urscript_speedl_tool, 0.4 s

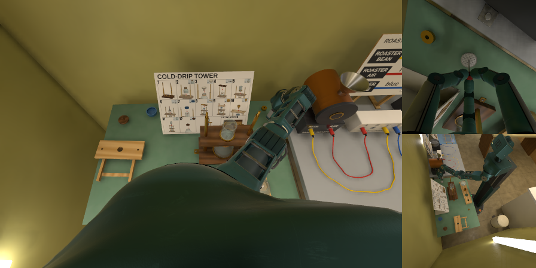R 343 700 463, 0 100 0, 3 0 -100, 7, tips 0 -10 152, 10 6 152, -12 7 152. Base. Camera 1509, 0 88 47, 100 0 0

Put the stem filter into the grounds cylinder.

speedl(in_tool([0.001, 0.000, -0.038, 0.00, 0.00, 0.00]), a=5)
rq_move(255)
set_thumb([0.000, 0.000, 0.000])
set_index([0.000, 0.000, 0.000])
set_middle([0.000, 0.000, 0.000])
set_base([0.000, 0.000, 0.000])
